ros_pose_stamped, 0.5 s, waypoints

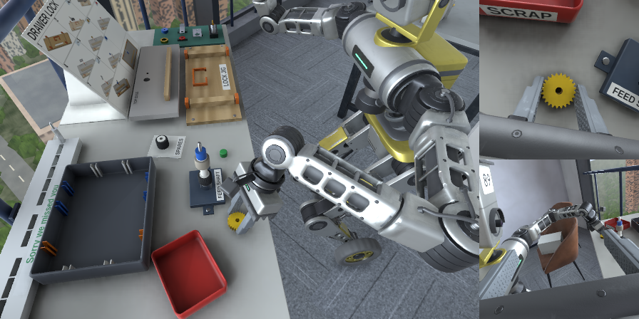R 343 -206 335, -10 99 -7, 99 10 -4, 110. L 488 339 16, 39 10 -91, 25 -97 0, 40. Base. Camera 520 637 564, -8 -64 -76, -99 14 -1
right_pose: {position: {x: 0.3428, y: -0.2064, z: 0.3345}, orientation: {x: -0.499, y: -0.534, z: -0.447, w: 0.515}}
right_gripper: {position: 0.1100}
left_pose: {position: {x: 0.4877, y: 0.3391, z: 0.0160}, orientation: {x: -0.970, y: -0.126, z: -0.207, w: 0.026}}
left_gripper: {position: 0.0401}
base: {forward: 0.0000, left: 0.0000, turn_left: 0.000}

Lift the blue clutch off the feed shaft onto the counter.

left_pose: {position: {x: 0.4881, y: 0.3386, z: 0.0314}, orientation: {x: -0.970, y: -0.126, z: -0.207, w: 0.026}}
left_gripper: {position: 0.0591}
base: {forward: -0.0003, left: 0.0000, turn_left: 0.000}
